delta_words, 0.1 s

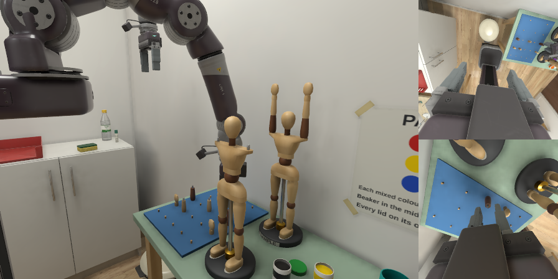R 59 310 604, 0 100 0, -18 0 -98, 31. L -228 -90 911, 0 100 0, 61 0 -79, 94. Base. Camera 400, 0 21 98, 100 0 0

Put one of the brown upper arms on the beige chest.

R down 5 tipaway 0 L right 0 B500500500
